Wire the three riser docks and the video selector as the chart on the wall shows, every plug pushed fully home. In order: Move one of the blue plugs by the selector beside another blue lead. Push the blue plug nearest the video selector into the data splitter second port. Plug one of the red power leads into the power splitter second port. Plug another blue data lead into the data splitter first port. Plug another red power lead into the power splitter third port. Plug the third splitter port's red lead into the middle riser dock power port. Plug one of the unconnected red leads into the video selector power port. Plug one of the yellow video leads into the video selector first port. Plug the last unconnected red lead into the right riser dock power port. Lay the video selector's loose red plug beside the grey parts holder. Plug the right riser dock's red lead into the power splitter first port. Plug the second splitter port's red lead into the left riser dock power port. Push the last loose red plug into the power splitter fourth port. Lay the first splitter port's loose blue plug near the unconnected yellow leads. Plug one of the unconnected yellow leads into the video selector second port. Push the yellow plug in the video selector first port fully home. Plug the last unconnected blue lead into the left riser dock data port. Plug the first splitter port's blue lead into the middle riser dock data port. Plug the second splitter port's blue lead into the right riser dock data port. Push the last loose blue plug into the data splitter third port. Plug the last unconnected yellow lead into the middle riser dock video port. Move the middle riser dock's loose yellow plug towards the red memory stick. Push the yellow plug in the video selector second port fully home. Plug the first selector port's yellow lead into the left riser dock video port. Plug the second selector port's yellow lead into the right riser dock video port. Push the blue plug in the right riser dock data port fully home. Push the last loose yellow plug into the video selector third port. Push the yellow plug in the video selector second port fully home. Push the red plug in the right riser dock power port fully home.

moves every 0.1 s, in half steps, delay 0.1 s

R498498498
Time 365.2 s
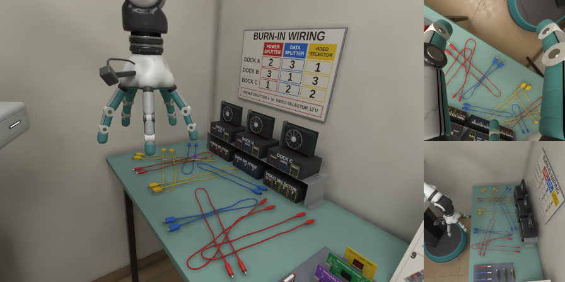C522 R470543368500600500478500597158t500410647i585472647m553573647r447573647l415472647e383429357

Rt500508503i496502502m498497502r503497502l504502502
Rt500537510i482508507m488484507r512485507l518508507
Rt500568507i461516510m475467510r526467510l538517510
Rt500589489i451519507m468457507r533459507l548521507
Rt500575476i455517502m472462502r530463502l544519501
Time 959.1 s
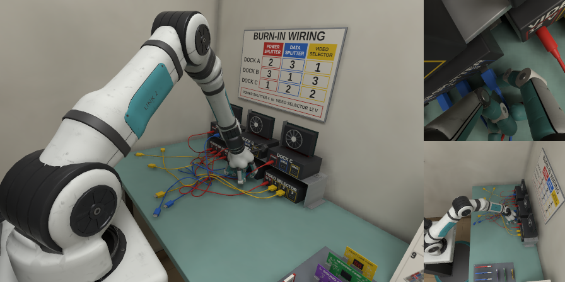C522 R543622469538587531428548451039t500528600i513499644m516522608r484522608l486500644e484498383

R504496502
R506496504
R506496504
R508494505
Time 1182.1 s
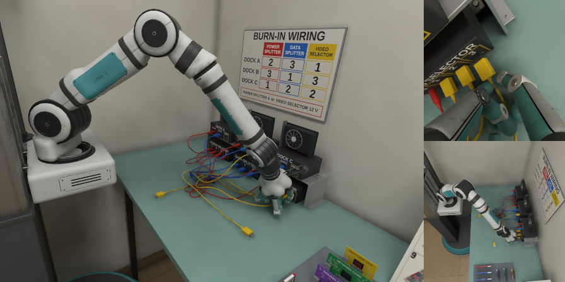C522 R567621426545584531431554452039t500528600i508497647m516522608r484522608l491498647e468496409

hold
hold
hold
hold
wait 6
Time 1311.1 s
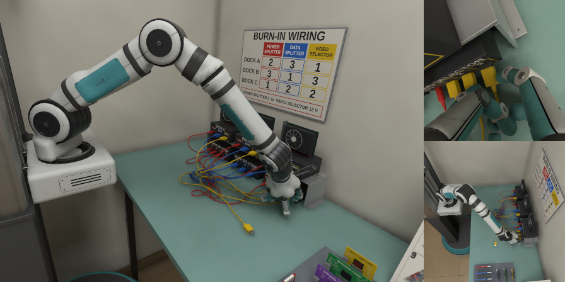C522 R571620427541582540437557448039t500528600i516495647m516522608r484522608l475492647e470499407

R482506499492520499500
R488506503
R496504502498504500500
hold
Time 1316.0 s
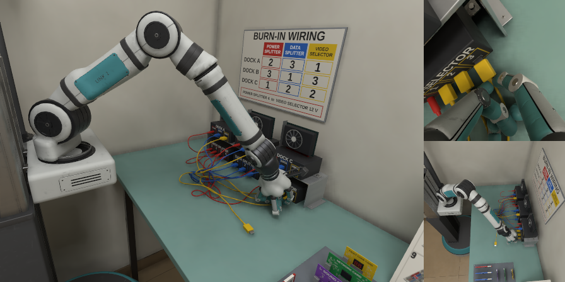C522 R568623427547584528428555457039t500528599i508498646m516522608r484522608l491498647e468497411

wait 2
R500498500
hold
R500498502
hold
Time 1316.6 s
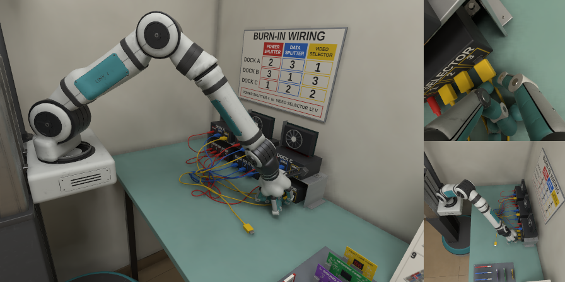C522 R568623427547584528428554457039t500528600i508498646m516522608r484522608l491498647e468497411

hold
hold
R500496500
R502494498
R504492498
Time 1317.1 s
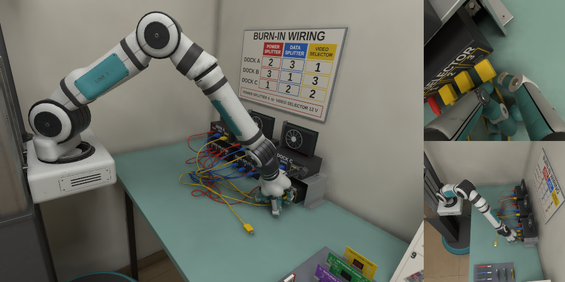C522 R568623428547584528428554457039t500528599i508499646m516522608r484522608l491498647e468497411

R504492500
R504492502
R506492502
hold
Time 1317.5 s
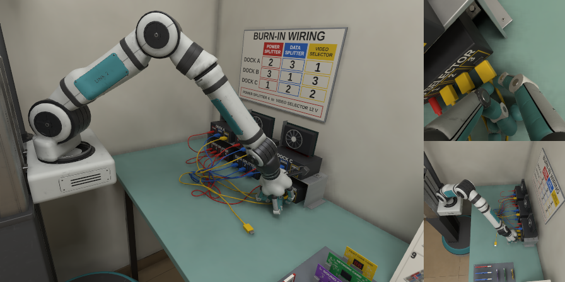C522 R569622427547584528428554457039t500528600i508500646m516522608r484522608l491500647e468497411

Ri495497498l507498496
R502498502i492495496l511496494
Ri489493494l515494491
Ri486492492l519493489
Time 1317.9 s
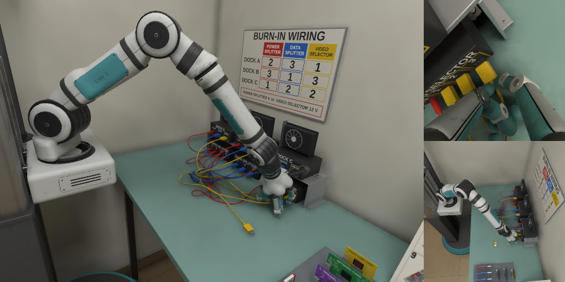C522 R569622427547584528428554457039t500528599i508501645m516522608r484522608l491501646e468497411

R498496498i483491490l522493486
R494496494i480492488l522493487
R489496489
R487496487
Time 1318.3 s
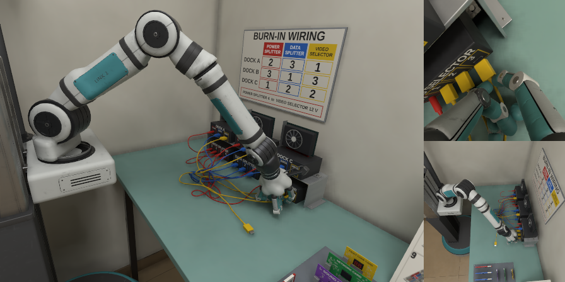C522 R568622427547584528428554457039t500528600i508494646m516522608r484522608l491494646e468496410

R489496491
R494498496500502500500
R498496498i493516495l508517494
Ri490519493l511519492
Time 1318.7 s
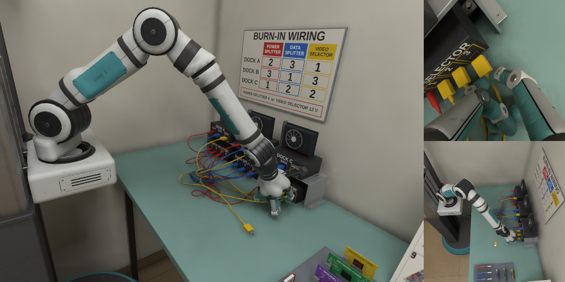C522 R567622425547584528428554457039t500528599i508490646m516522608r484522608l491490647e467495410

Ri490518491
Ri486510489l511508492
Ri482500489l511507492
Ri480491489l510508492
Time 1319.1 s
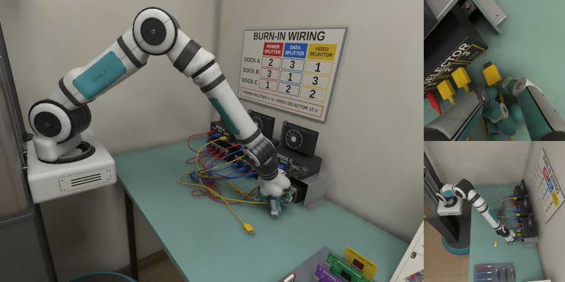C522 R567622425547584527428554457039t500528600i508510644m516522608r484522608l491510645e467495410

hold
hold
Ri509496506l507502495
hold
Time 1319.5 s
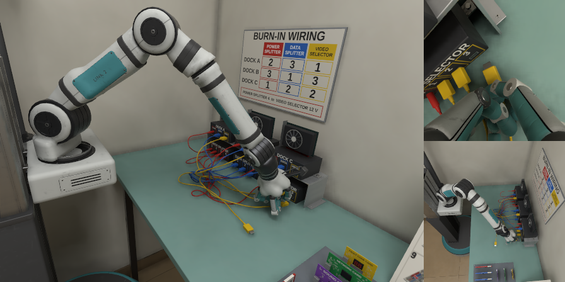C522 R567622425547584527428554457039t500528599i491500635m516522608r484522608l499518638e467495410

Ri511499507
hold
hold
hold
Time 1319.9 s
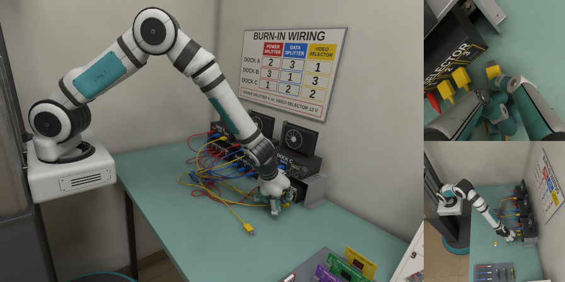C522 R567622425547584527428554457039t500528600i503498644m516522608r484522608l501518637e467495410

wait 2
Ri511497503l494486508
Ri509498501l495484504
Ri509497501l495484503
Ri509497500l493490502
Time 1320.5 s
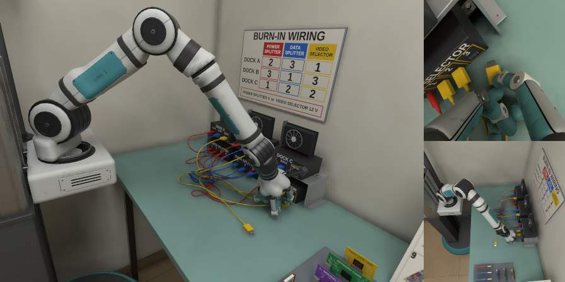C522 R567622425547584527428554457039t500528599i511497645m516522608r484522608l497505641e467495410

Ri511497501l491493502
Ri511497502l489495503
Rl487496504
Rl488496504
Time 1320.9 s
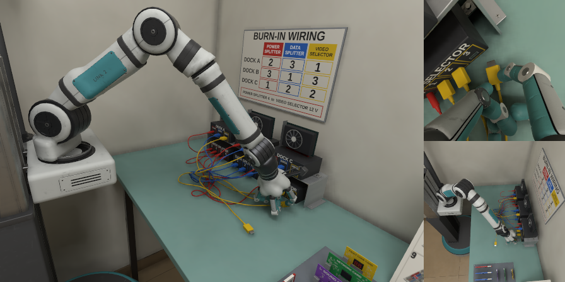C522 R567622425547584527428554457039t500528600i522493646m516522608r484522608l487496644e467495410

Ri502499500
hold
hold
R498500498500512506500
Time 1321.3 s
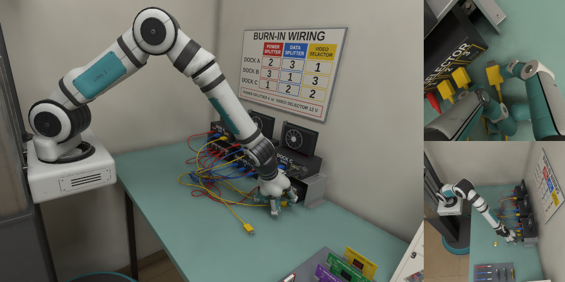C522 R567622425547584527428554457039t500528599i525492646m516522608r484522608l478493647e467495410

R498500498501524512500
R498500500501530514500
R498500498501528514500
R496504498501518508500
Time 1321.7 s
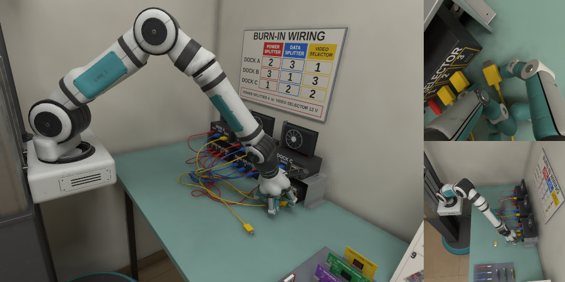C522 R567622425544588520417548471039t500528600i525492646m516522608r484522608l477492647e467495412

R498508498
R498508498
R498504500
R498502500
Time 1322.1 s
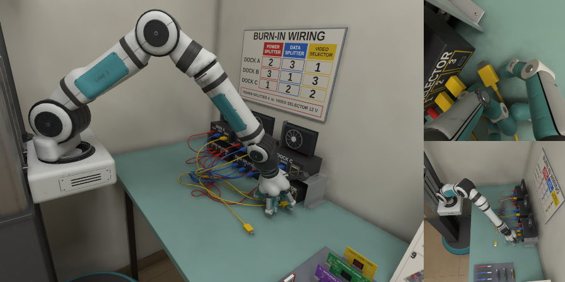C522 R567624424543589518415546476039t500528599i525492646m516522608r484522608l477492647e468496412

hold
hold
hold
Ri492502500l503501500
hold
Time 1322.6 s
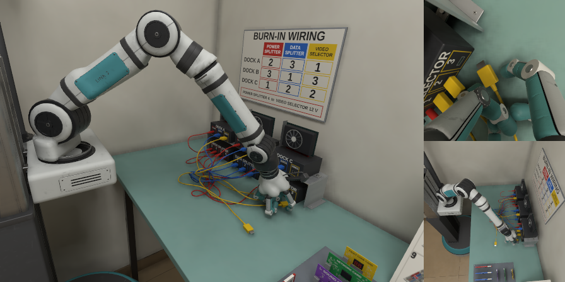C522 R567624424543589518415546476039t500528600i525492646m516522608r484522608l477492647e468496412

Rl503501500
Ri495502500
Ri498501500
Ri499501500
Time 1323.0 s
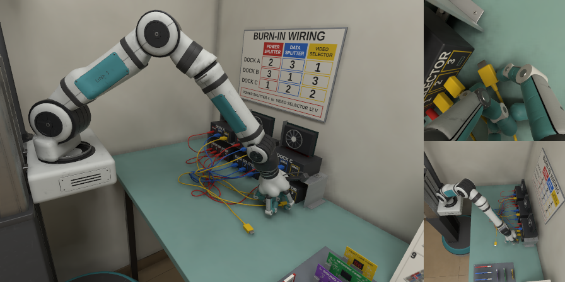C522 R567624424543588518415546476039t500528599i517494647m516522608r484522608l480493647e468496412

hold
Ri500502499
hold
Ri501502499
hold
Ri502500500
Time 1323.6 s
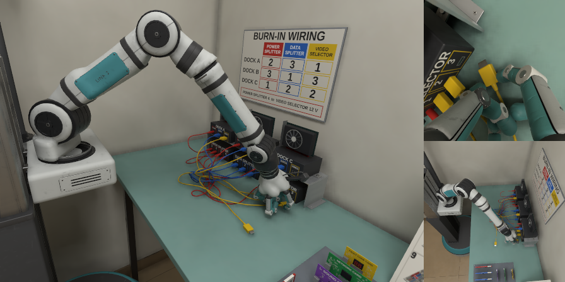C522 R567624424543588518415546476039t500528600i517496646m516522608r484522608l480493647e468496412

Ri501499501l509503500
Ri491502499l517506491
Ri483504490l519506489
Ri481504488l519506488
Rl519503488
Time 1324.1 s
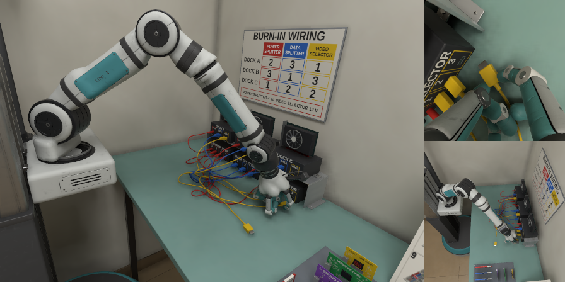C522 R566624424543588518415546476039t500528599i517496646m516522608r484522608l486498645e468496412

Ri482503489l520500488
Ri483503490l520498488
hold
Ri483503489l520499488
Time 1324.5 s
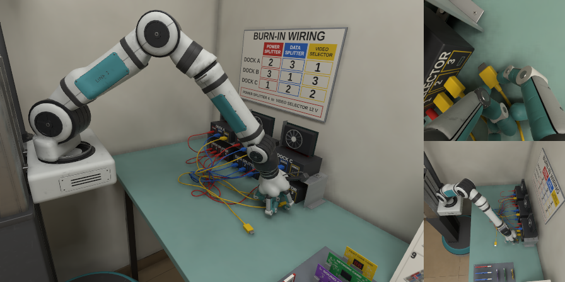C522 R566624424543588518415546476039t500528600i517496646m516522608r484522608l486499645e468496412

hold
hold
hold
R498490498
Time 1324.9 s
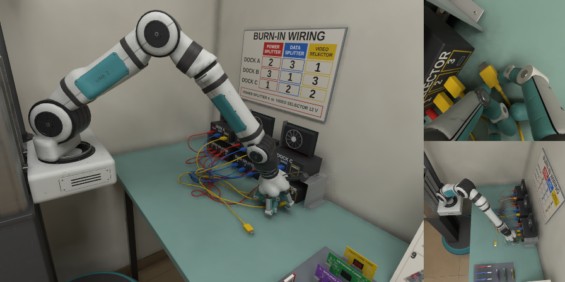C522 R566624424543588518415546476039t500528599i517496645m516522608r484522608l486498645e468496412

R500484496500498500500
R502486502500488496500
R503492508501478490500
R503496512501472488500
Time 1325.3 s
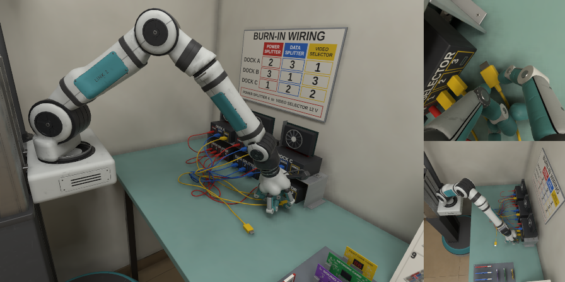C522 R567622425543588521417548471039t500528600i518498645m516522608r484522608l487497645e467496411

R503496510499472488500
R502496506499484492500
hold
hold
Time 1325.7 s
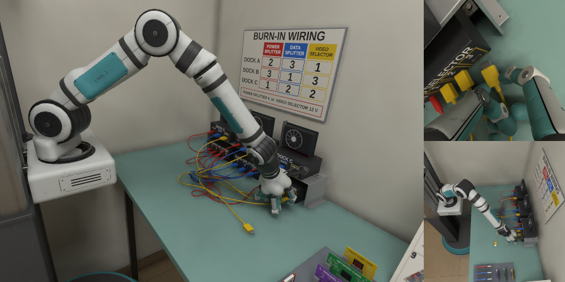C522 R568622427546585527426553458039t500528599i518499645m516522608r484522608l487497645e468496411

hold
hold
hold
R496498500
